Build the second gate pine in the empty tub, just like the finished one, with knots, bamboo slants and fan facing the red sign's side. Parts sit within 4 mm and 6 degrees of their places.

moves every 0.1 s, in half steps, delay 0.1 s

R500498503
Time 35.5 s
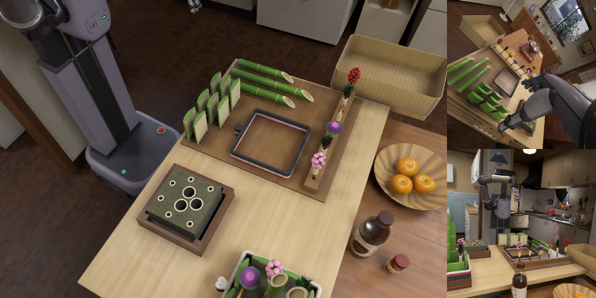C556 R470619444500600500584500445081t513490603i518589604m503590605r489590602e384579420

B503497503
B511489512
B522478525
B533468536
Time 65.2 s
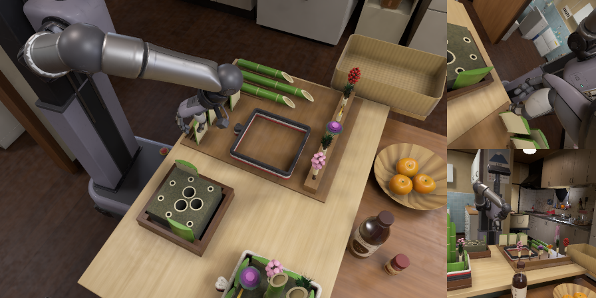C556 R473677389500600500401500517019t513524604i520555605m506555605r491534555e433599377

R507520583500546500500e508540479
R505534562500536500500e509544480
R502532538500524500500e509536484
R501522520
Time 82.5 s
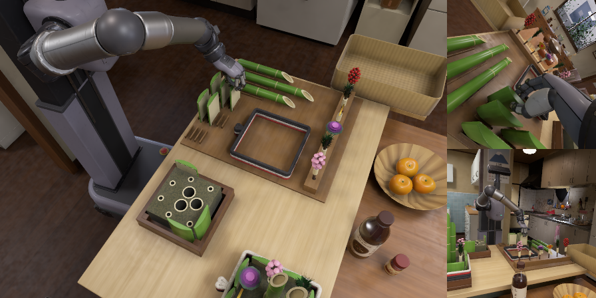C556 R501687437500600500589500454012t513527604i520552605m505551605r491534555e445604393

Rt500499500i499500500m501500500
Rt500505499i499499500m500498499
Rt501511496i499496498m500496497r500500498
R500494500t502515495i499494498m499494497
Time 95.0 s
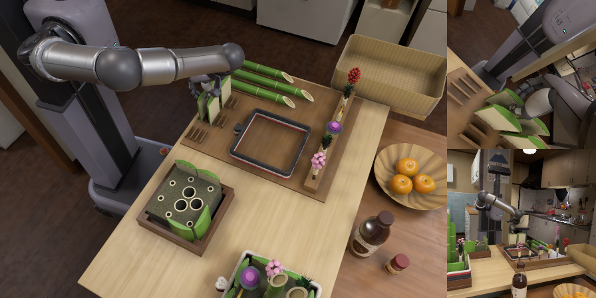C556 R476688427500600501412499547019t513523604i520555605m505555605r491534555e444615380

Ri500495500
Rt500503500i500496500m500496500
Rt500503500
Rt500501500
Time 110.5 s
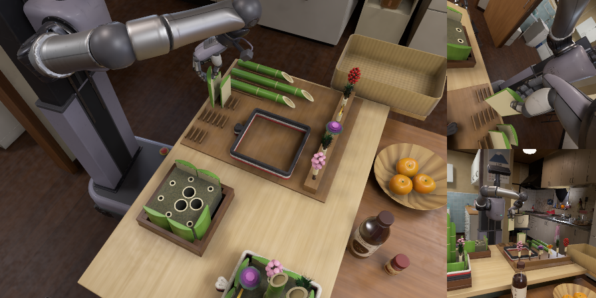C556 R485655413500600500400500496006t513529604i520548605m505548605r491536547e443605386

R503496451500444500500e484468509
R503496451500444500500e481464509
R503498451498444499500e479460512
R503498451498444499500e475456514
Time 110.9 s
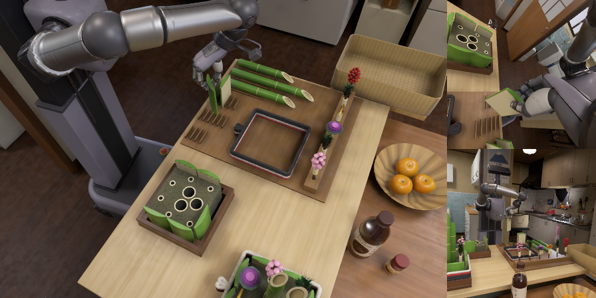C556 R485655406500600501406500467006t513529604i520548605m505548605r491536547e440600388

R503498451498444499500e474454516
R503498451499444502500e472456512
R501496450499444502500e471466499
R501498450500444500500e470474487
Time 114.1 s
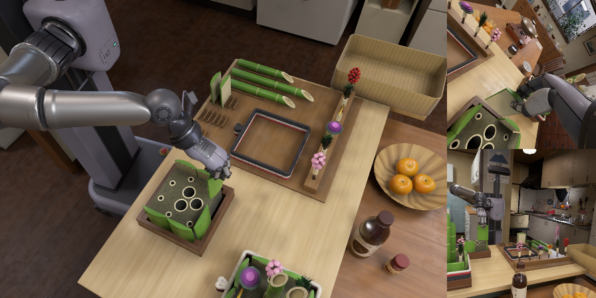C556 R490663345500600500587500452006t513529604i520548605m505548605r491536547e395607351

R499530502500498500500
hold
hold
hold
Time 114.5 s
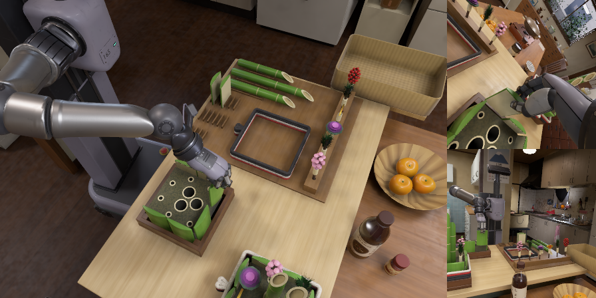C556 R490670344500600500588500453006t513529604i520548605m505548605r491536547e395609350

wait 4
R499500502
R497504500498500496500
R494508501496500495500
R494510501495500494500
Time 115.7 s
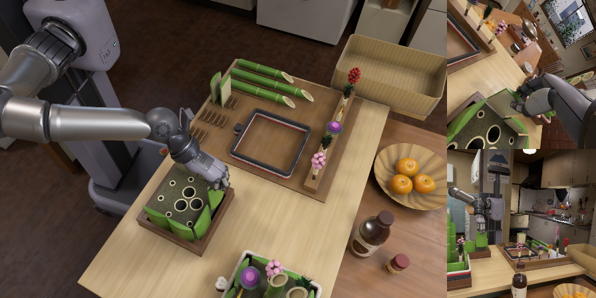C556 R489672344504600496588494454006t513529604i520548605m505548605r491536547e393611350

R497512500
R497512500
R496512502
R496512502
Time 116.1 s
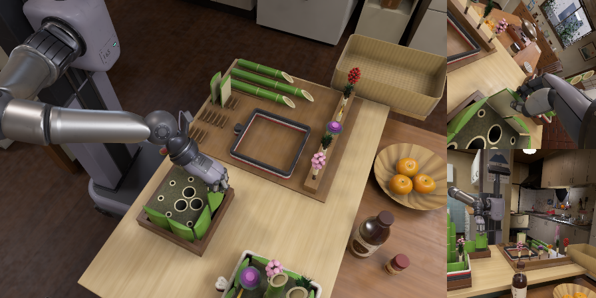C556 R488674344505600495588493454006t513529604i520548605m505548605r491536547e393611349

R496512502
R498512503
R498512503
R498512503
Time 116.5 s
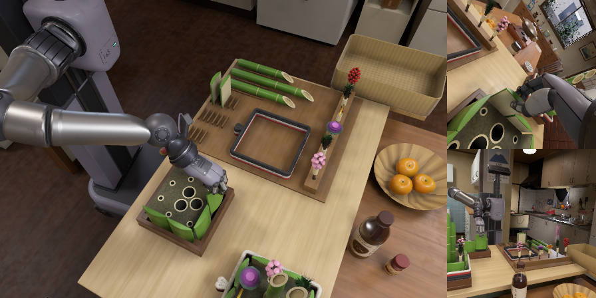C556 R488676344505600496588493454006t513529604i520548605m505548605r491536547e393612349

R497512500
R499512502
R499512502
R499512502
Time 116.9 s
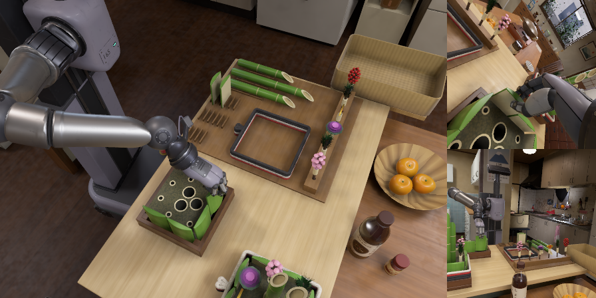C556 R488678344505600496588493454006t513529604i520548605m505548605r491536547e393613349

R499512502
R500514503
R500514503
R500514503
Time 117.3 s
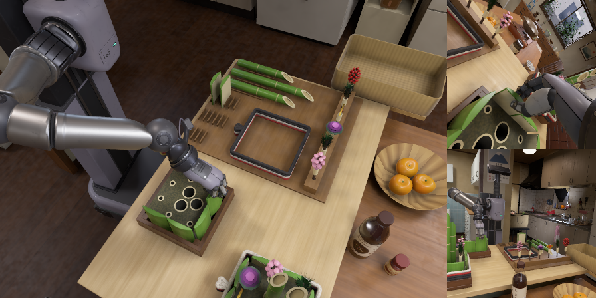C556 R488681344505600496588493454006t513529604i520548605m505548605r491536547e393613349

R499514502
R499512502
R499512502
R500512503
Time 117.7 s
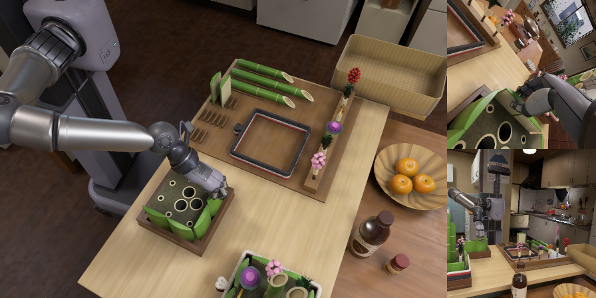C556 R488683344505600496588493454006t513529604i520548605m505548605r491536547e394614349

R500514503
R500514503
R500512503
hold
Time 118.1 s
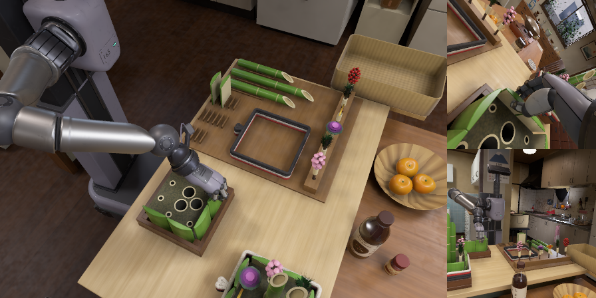C556 R488685344505600496588493454006t513529604i520548605m505548605r491536547e395614348

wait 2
R499498502t502511496i499495498m500495498
Rt501504499i500498499m500498499
Rt500499500i500501500m500501500
Rt500498500i500502500m500502500
Rt500497500i500503500m500503500
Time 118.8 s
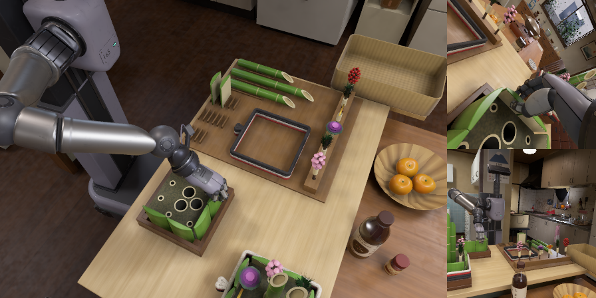C556 R488686344505600496588493454009t513528604i520550605m505549605r491536547e395615348

Rt500497500i500503500m500503500
hold
Ri500503500m500503500r500499503
R500496503t500499500r500499504
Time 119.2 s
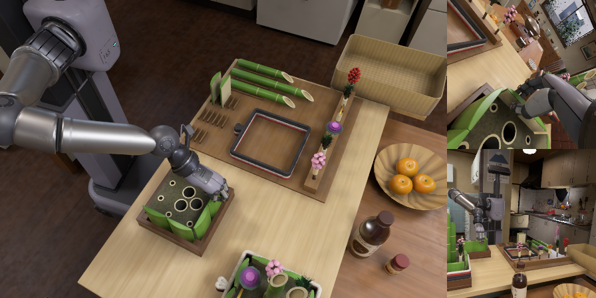C556 R488686344505600496588493454015t513525604i520553605m505553605r491536547e395615348

R500482503m500502500r500499505
R499464502r500499505
R499450502t500499500r500499504
R499448502
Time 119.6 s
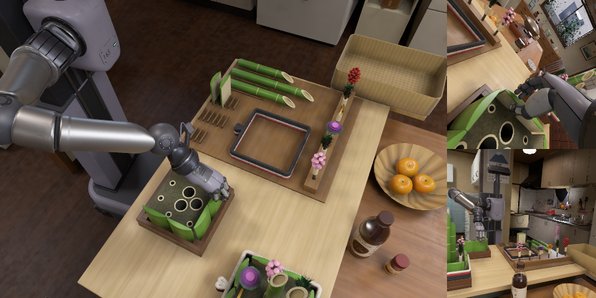C556 R488683344505600495588493454018t513524604i520555605m506555605r492534553e395614349

R499460502
R500476503r500500501
hold
hold
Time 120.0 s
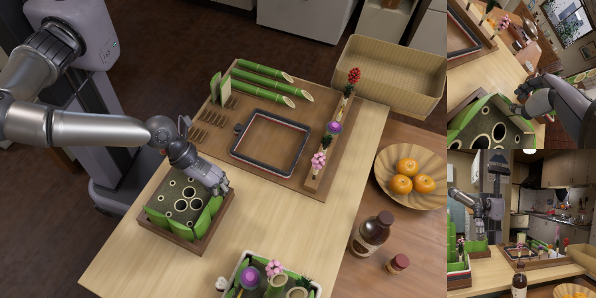C556 R488678344505600496588493454018t513524604i520555605m506555605r492534555e393612349

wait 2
R499496504
R507492515498502499500e504502501
R519482535e520490507
R536472564499504502500e543478515
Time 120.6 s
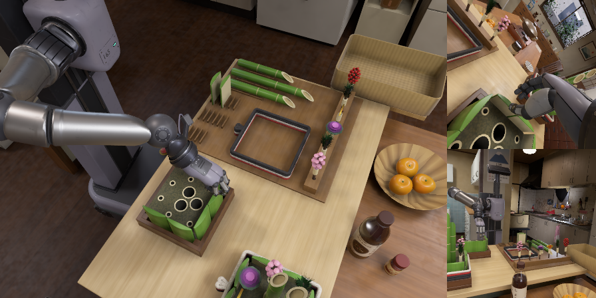C556 R488677344505600495588493453018t513524604i520555605m506555605r491534556e393612349

R552462600498504503500e569464527
R562460639e592458540
R564462677498502503500e607452556
R559470712500502503500e622458571
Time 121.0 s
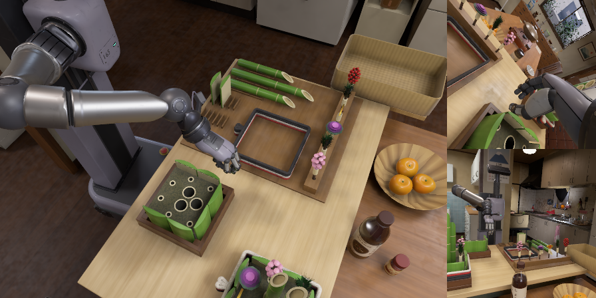C556 R496672359504600494587494452018t513524604i520555605m506555605r491534556e402608352

R545482742502500504500e630466586
R525494760e630478596
R502504765505498503500e623488606
R479512756506496502500e612498608
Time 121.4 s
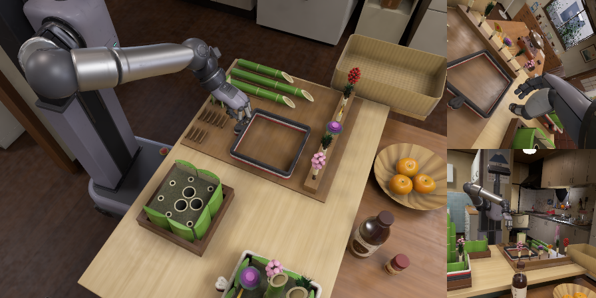C556 R503669395502600494587495451018t513524604i520555605m506555605r491534556e421602364

R459516735508496503500e596506604
R451516702508496503500e578512594
R451514661508496503500e559514576
R460510613e540512555
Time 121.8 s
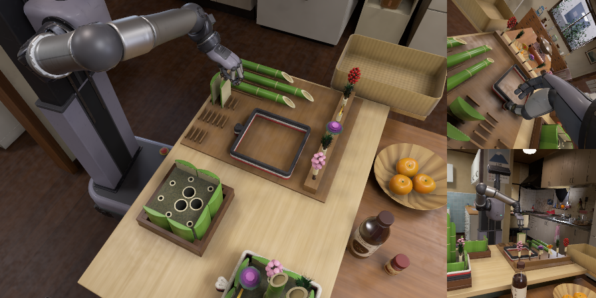C556 R498671430501600498588498453018t513524604i520555605m506555605r491534556e437602380

R473506566
hold
R494500513
hold
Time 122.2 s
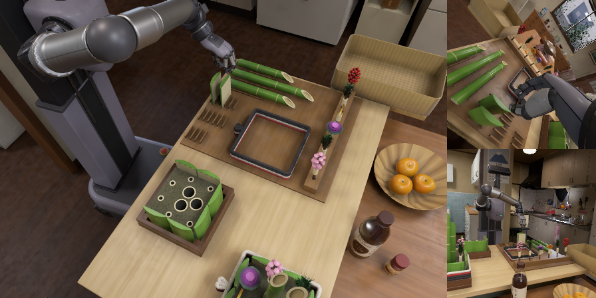C556 R494672441500600500588500453018t513524604i520555605m506555605r491534556e442603387

hold
R499500502
hold
R499512502
R499530502
R497548500
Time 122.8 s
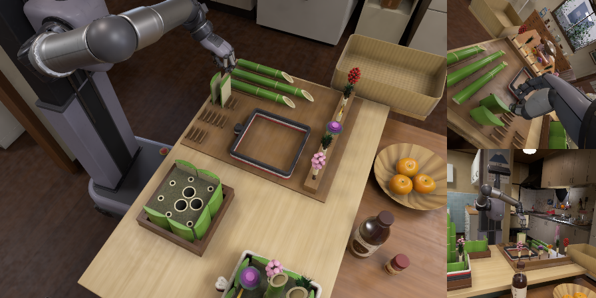C556 R494672441500600500589500454018t513524604i520555605m506555605r491534556e442603387

R499560502
R497552500503500500500
R499534502
hold
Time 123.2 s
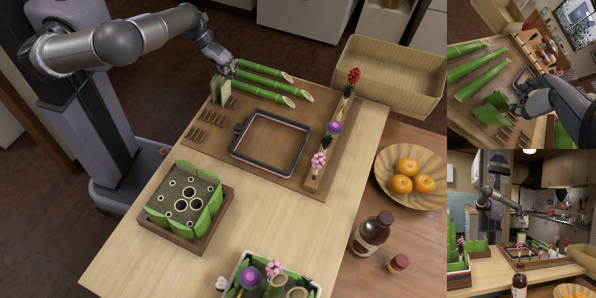C556 R494680441500600500589500454018t513524604i520555605m506555605r491534556e444606388

R500504500500500500500
hold
hold
hold
hold
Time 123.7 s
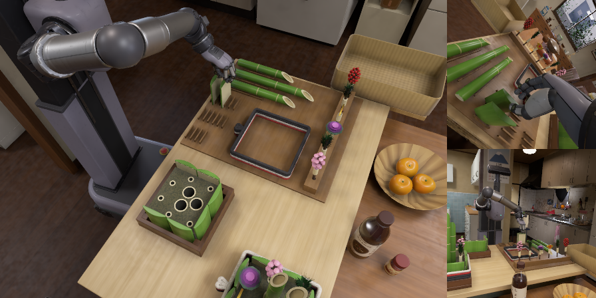C556 R494682441500600501589500454018t513524604i520555605m506555605r491534556e445607388

hold
R499508502
R500518500
R500526500
R500528500
R500522500498500499500
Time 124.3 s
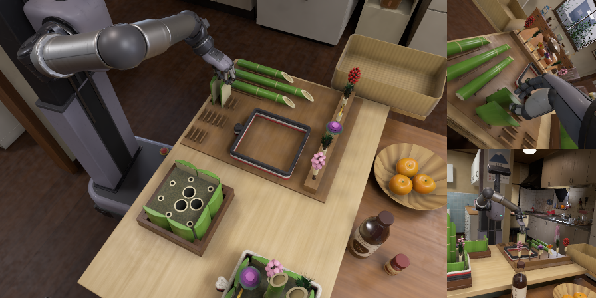C556 R494685441500600501589500454018t513524604i520555605m506555605r491534556e445608389

hold
hold
Rt500503500i500497500m500496500
Ri500496500m500495500
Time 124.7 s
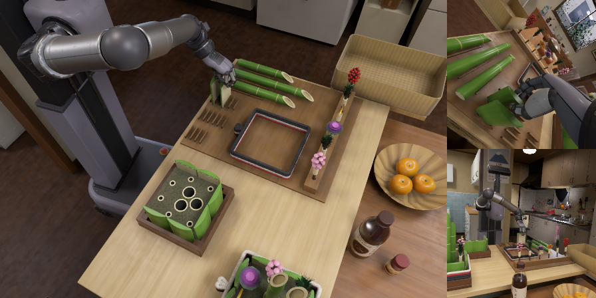C556 R494687441500600500589500453018t513524604i520555605m506555605r491534556e446610389

Rt500503500i500496500m500495500
Rt500503500i500495500m500496500
hold
Rt500499500i499500500m500499500
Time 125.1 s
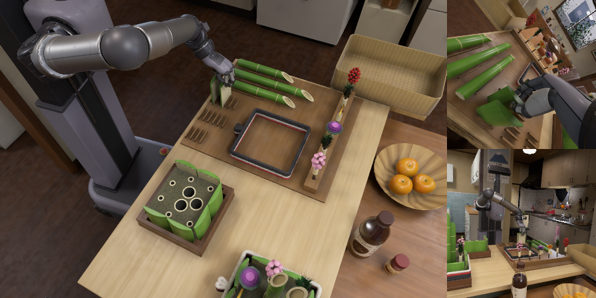C556 R494687441500600500589500454010t513527604i520550605m506550605r491534556e446610389

Rt500505499i499499499m500497499r500500499
Rt501511496i499496498m499495497r500500497
R499494502t501515495i499493498m499493497
R499466502
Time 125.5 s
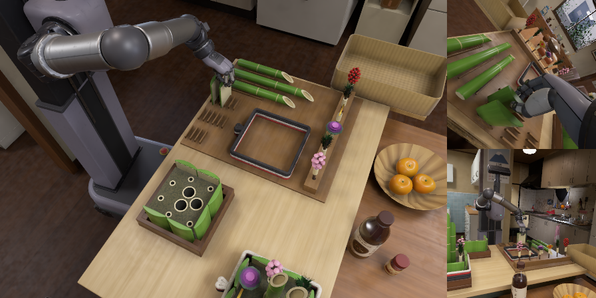C556 R494687441500600500589500454008t513528604i520549605m505548605r491534554e446610389

R499430502i499493498m500493497r500500498
R499392502i499493497r500500498
R497368500r500500498e462444481
R492356487r500500498
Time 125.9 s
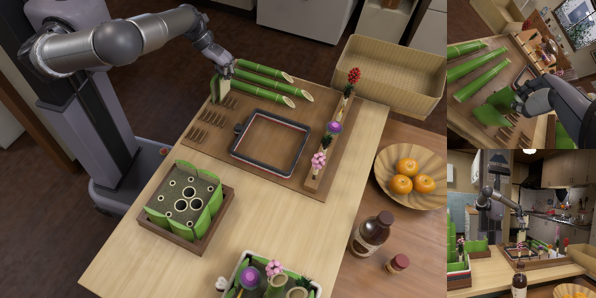C556 R494677441500600500589500454007t513528604i520548605m506548605r492534551e444606388

R482362470
R466392437r500501498
R449430406
R436464382
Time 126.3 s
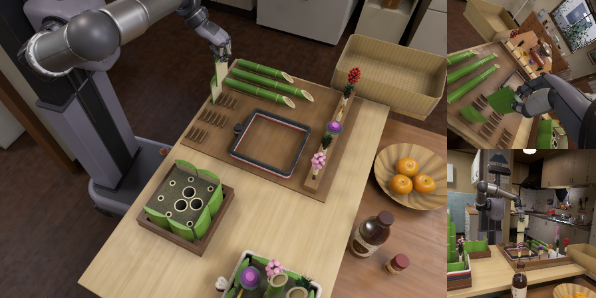C556 R491658436500600500589500454007t513528604i520548605m506548605r491534549e436597383

R431484369r500501498
R428494366e382534386
R428498366
R428498366
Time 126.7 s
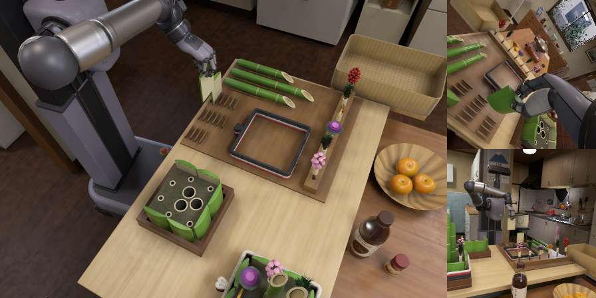C556 R481655416501600500589499454007t513528604i520548605m506548605r491535547e420598366

R428498366
R428498366
R428498366
R428500366
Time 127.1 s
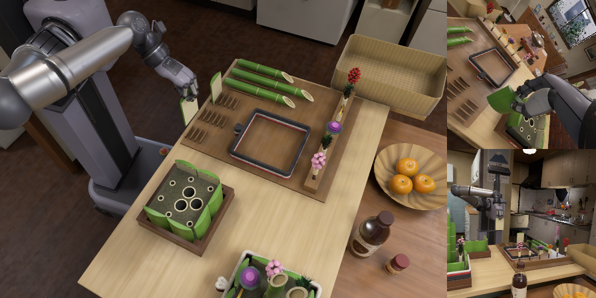C556 R470654395501600500589500454007t513528604i520548605m506548605r491535547e399607352

R428498366
R429500365
R428500366
R429500365
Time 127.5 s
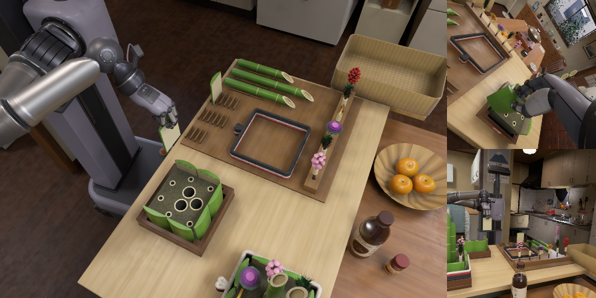C556 R459654374501600500589499454007t513528604i520548605m506548605r491535547e376624346

R429504367
R435526376
R444554392e431584539
R460586425e438568540
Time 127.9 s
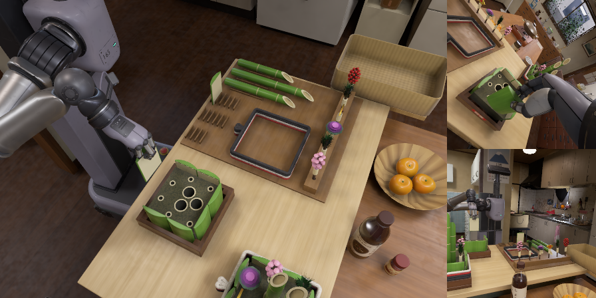C556 R448656354501600501589499454007t513528604i520548605m506548605r491535547e361642350

R477608457
R490604483
R496588495
R499556502
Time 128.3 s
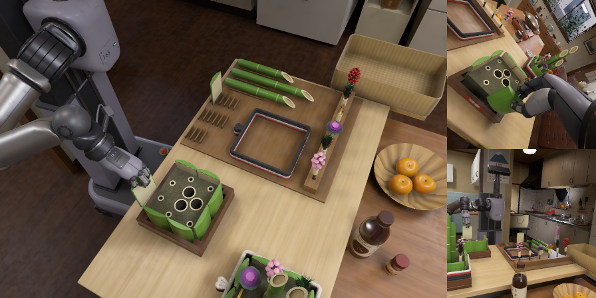C556 R444671346500600500589500454007t513528604i520548605m506548605r491535547e353651355

R500530503
hold
hold
hold
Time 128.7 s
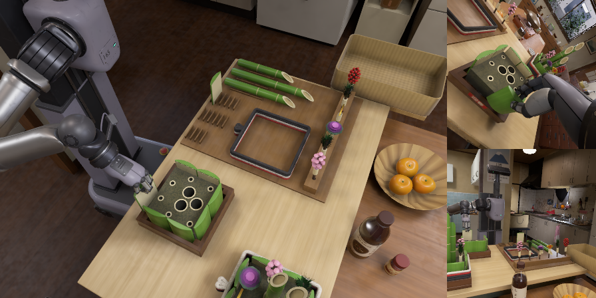C556 R444677346500600500589500454007t513528604i520548605m506548605r491535547e350653357

hold
Rt502514496i499494498r500501500
hold
hold
hold
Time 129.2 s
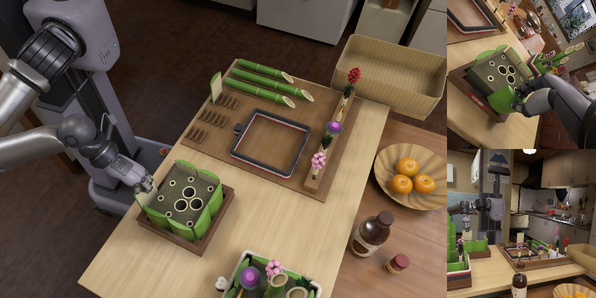C556 R444677346500600500589500454007t513529604i520549605m506548605r491536547e350653357

hold
R503500502500498500500
R506502502498496499500
R510504502497496498500
R510504502497496498500
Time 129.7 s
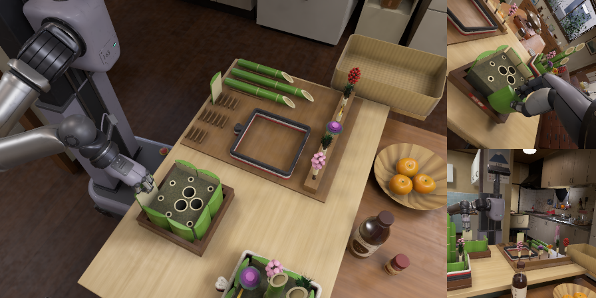C556 R444677346501600500589499454007t513529604i520549605m506548605r491536547e351653357

R512504504497496498500
R510504502497496498500
R509508501
R506510502
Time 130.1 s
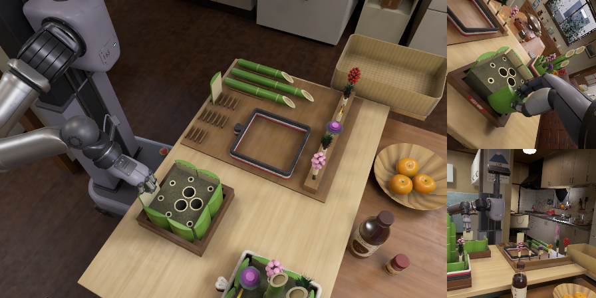C556 R446678346502600498590497456007t513529604i520549605m506548605r491536547e351652357

R503512502
R502514501
R502514501
R502514501
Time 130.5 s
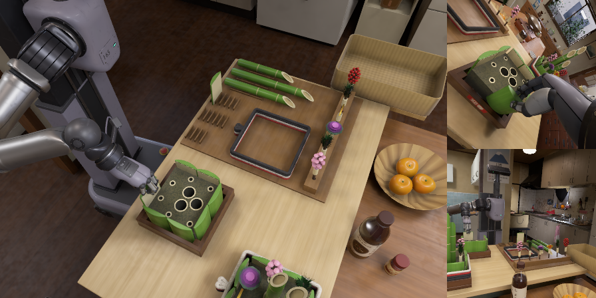C556 R446680346502600498590497457007t513529604i520549605m506548605r491536547e351652357

R500514503
R500514503
R500514503
R502514501
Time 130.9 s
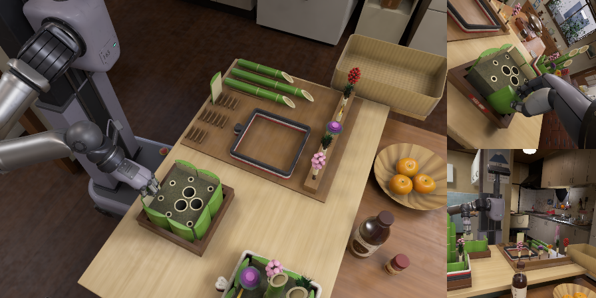C556 R446682346502600498590497457007t513529604i520549605m506548605r491536547e350652357

R502514501
R502514501
R500514503
R500514503
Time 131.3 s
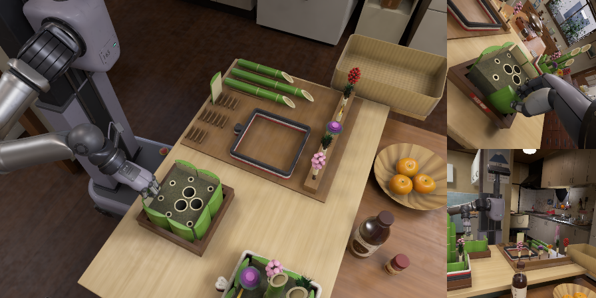C556 R446684346502600498590497457007t513529604i520549605m506548605r491536547e350653357

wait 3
Rt501510496i499495498m499495497
Rt500503499i500498499m500498499
Rt500499500i500501500m500501500
Rt500498500i500502500m500502500
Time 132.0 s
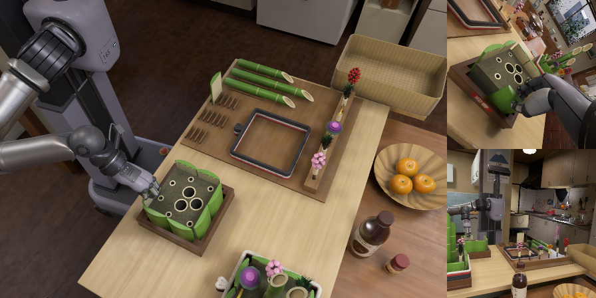C556 R446686346502600498590497457009t513528604i520550605m506549605r491536547e350653358

Rt500497500i500504500m500504500
Rt500497500i500504500m500504500
Rm500505500r500500501
Rm500503500r500499504
R502494501i500501500r500499504
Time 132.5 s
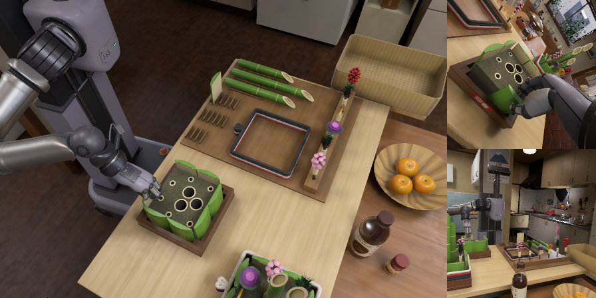C556 R446686346502600498590497457016t513525604i520554605m506553605r491536547e350653358

R505468506r500499504
R513442516r500499504
R536440547r500499504
R560456579r500499503
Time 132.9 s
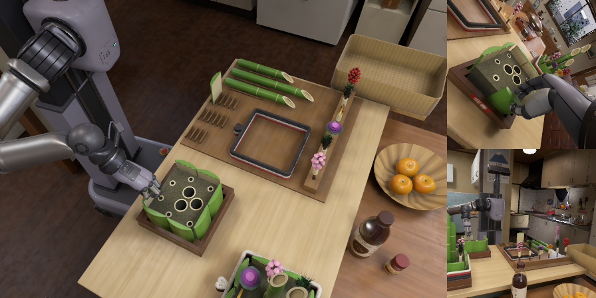C556 R447683347502600498590497457018t513524604i520555605m506555605r492535552e351652357

R578478608500500503500
R583492622
R581498632
R574500635502502501500
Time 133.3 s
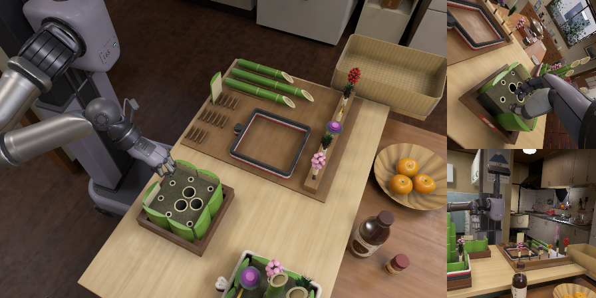C556 R457677360501600498590498457018t513524604i520555605m506555605r492534555e363641349

R568500640
R561500643
R556500647
R549502649
